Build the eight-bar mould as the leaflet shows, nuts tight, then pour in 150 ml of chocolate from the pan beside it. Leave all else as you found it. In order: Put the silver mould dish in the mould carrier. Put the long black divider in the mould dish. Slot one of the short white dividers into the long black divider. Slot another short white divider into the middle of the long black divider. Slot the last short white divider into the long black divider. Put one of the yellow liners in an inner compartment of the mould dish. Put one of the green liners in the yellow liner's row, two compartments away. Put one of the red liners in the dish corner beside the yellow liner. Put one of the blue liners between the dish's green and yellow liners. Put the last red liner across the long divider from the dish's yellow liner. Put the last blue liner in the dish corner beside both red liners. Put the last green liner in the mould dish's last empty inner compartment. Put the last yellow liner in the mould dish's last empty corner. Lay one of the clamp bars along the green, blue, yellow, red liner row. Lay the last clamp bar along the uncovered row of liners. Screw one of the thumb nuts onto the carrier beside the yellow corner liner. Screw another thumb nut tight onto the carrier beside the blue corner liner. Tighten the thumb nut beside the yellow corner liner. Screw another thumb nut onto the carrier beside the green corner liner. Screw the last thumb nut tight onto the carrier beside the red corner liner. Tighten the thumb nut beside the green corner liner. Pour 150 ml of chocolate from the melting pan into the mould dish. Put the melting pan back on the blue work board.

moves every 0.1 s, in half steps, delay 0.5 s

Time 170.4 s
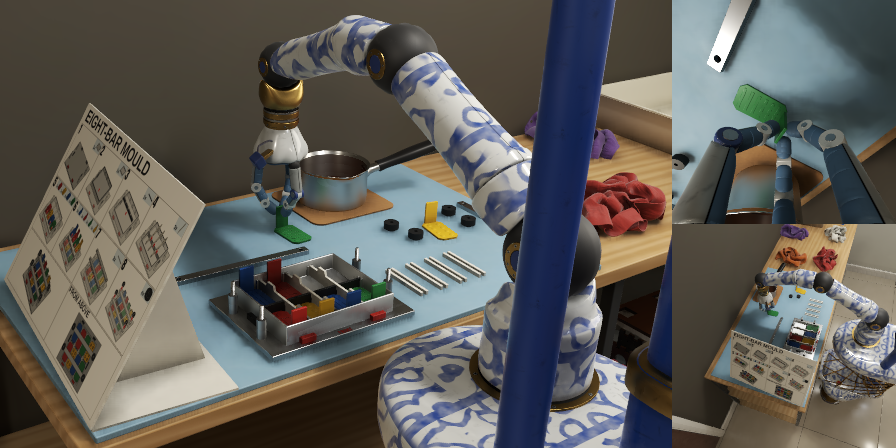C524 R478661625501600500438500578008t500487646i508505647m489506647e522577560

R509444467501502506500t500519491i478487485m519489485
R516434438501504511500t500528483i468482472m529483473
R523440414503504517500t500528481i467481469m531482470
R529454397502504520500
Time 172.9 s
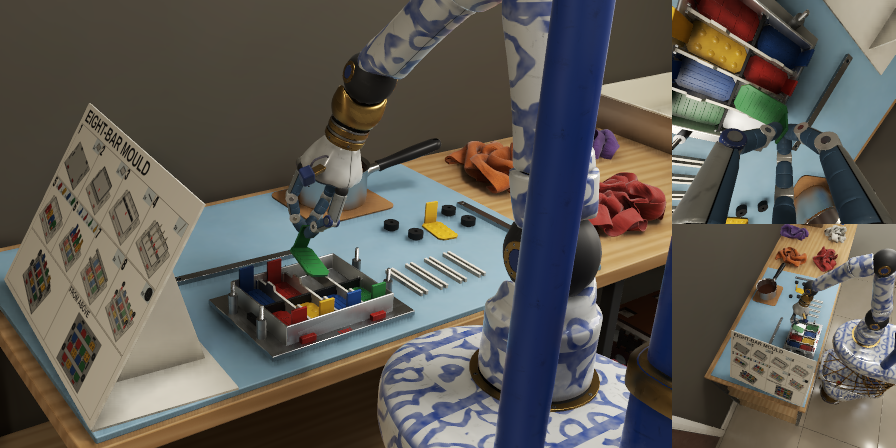C524 R491645571468594507447476581000t500490646i505504646m495504646e552535517

R506508503
R508506498
R506504494
R501508497497498495500t500526483
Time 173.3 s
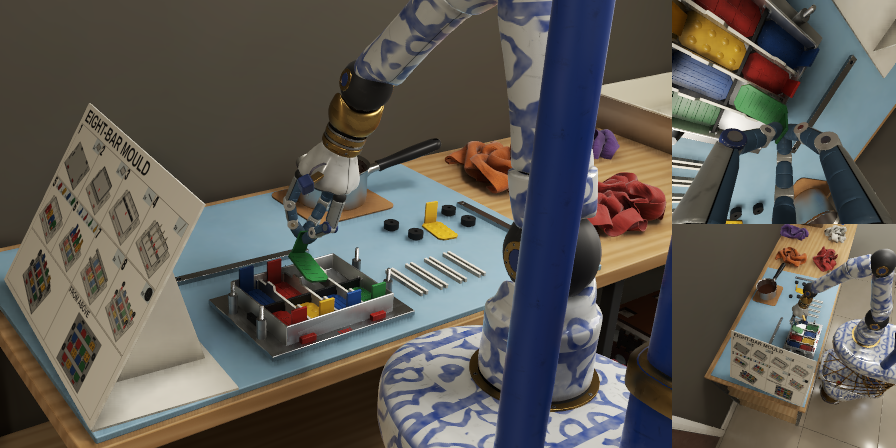C524 R491648571468594508446475580000t500490646i505504646m495504646e551536519

R494514501496496489500
R486518503494496481500
R481518504494498473500
R481520504496498468500
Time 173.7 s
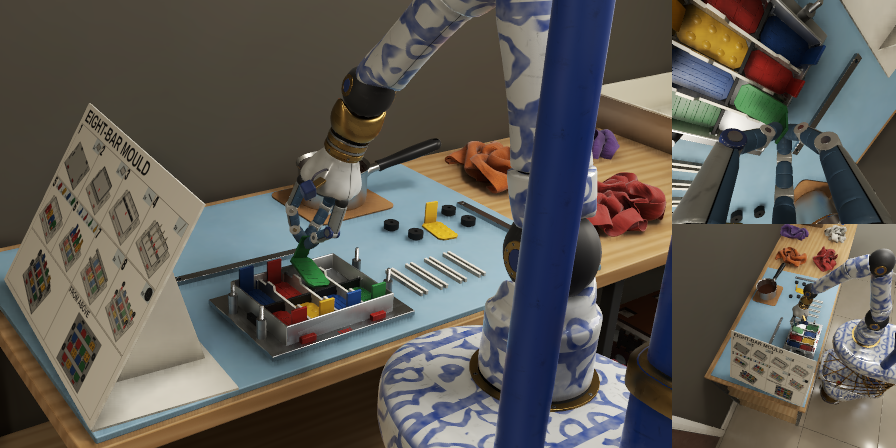C524 R492650571468594508446475580000t500490646i505504646m495504646e551536519

R481520504499498466500
R485514502501500474500
R491510500501500486500
R496506500501500493500
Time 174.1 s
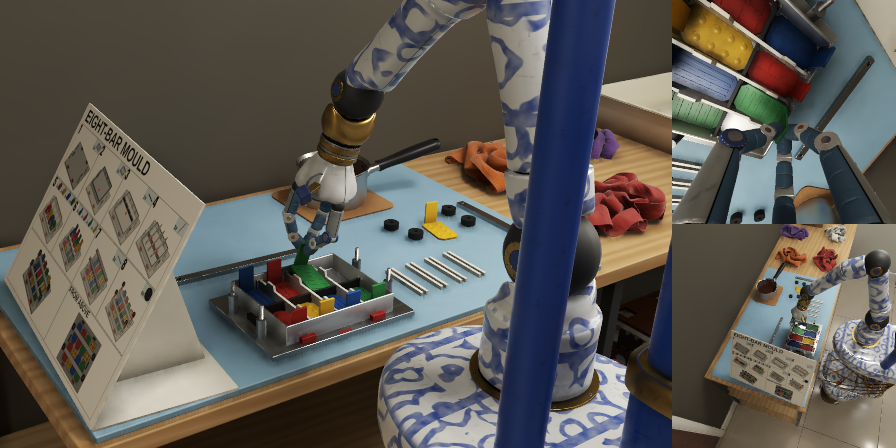C524 R490653571478598503441484580000t500490646i505504646m495504646e544539524

hold
hold
hold
Rt500514492i482489487m517490487
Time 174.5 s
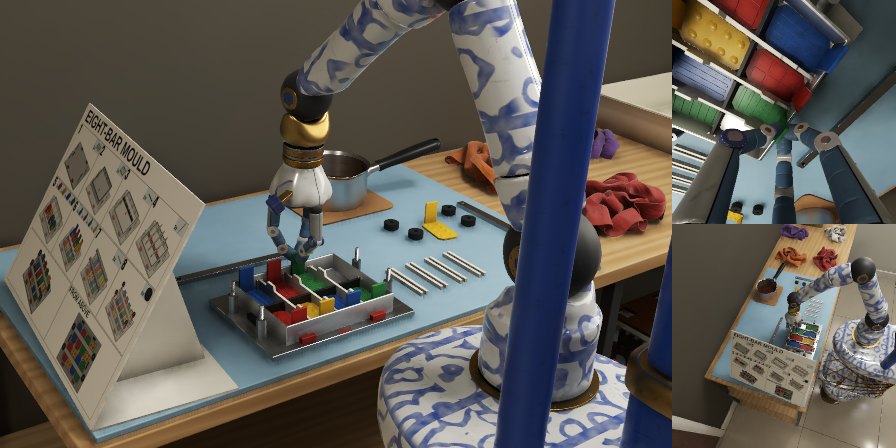C524 R487657571500600502439498579000t500490646i504504646m495503646e535543527

R498500501t500500501i499500500m501500500
Rt500499500i501500500m499500500
Rt500499500i501501500m499501500
Rt500499499i501501499m499501499
Rt500498499i502501499m499501499
Rt500492499i509505500m492505500
R500494500t500484499i514507500m487507500
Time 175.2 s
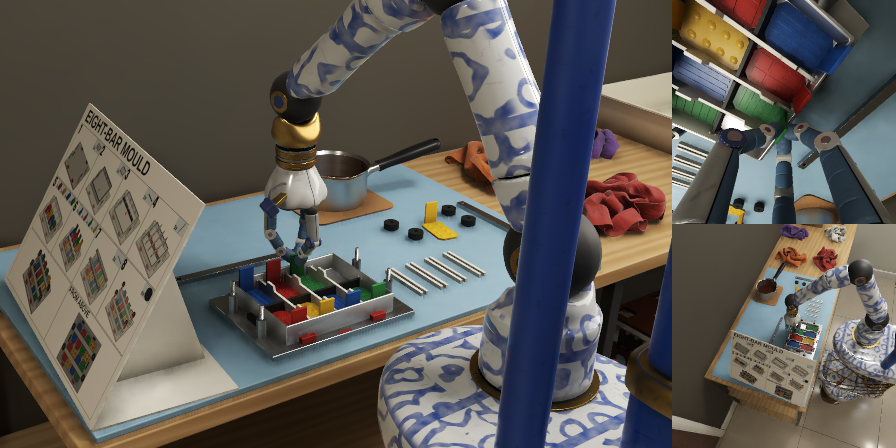C524 R487657571502600502439500579003t500487647i506505647m493504647e534544527

R503474501t500484500i516508501m484509501
R508456507t500491501i512506501
R530446534500502500500t500498501
R553448562498506501500
R570458580498508501500
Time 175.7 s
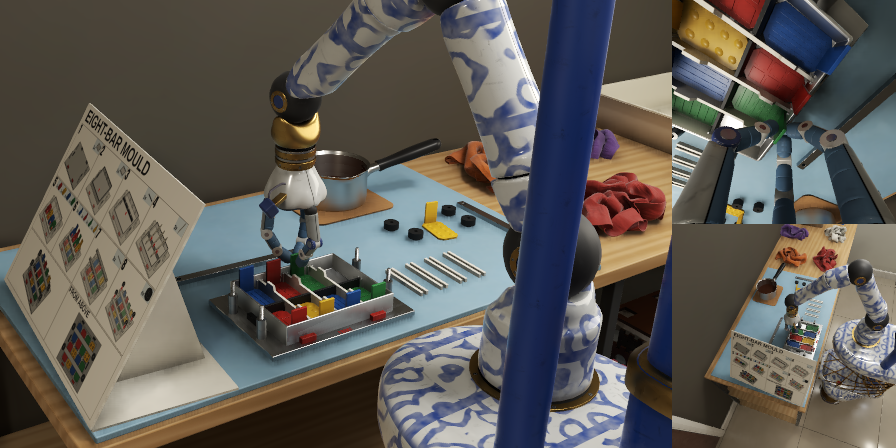C524 R487657571502600502439499579019t500479646i513509646m486508646e534544527

R577470588500508500500
R579478591500508500500
R579484591500510500500
R579490591499510498500
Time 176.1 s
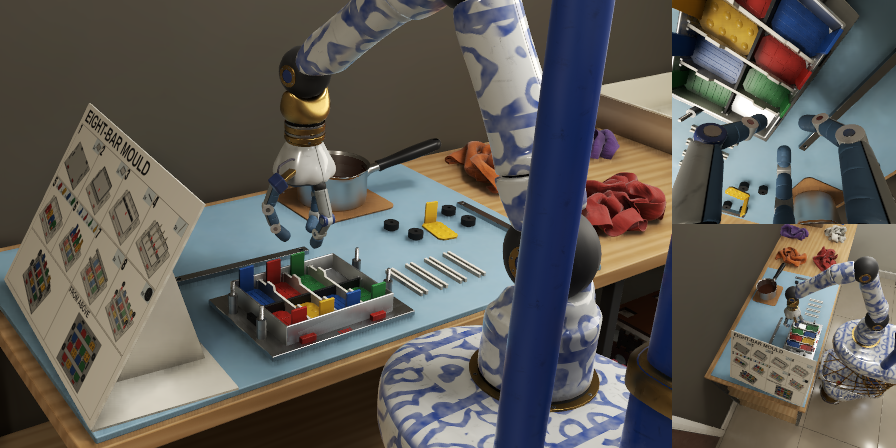C524 R493647578501600502440499580042t500471647i524514647m475515647e540541526

R580494593499508498500
R580498593502508499500
R580502590502508499500
R580510590500508500500
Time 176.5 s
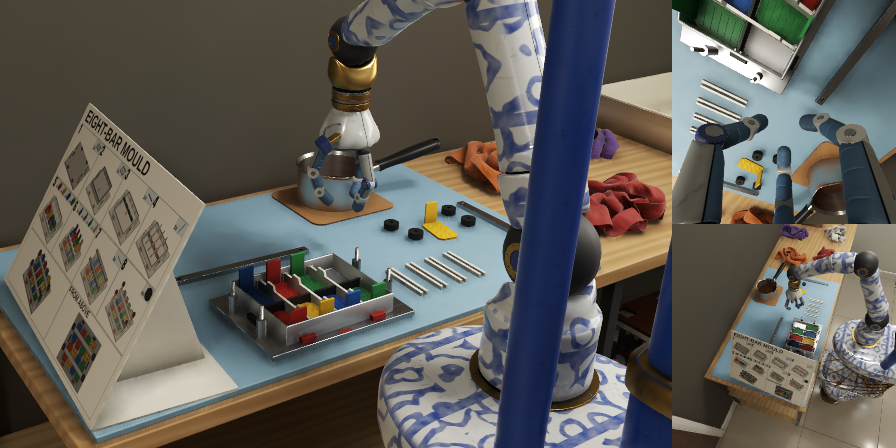C524 R510641598500600501446499584042t500471647i525515647m475515647e545542533

R575518589500508500500
R562530573502508499500
R546538554
R526538529503502501500
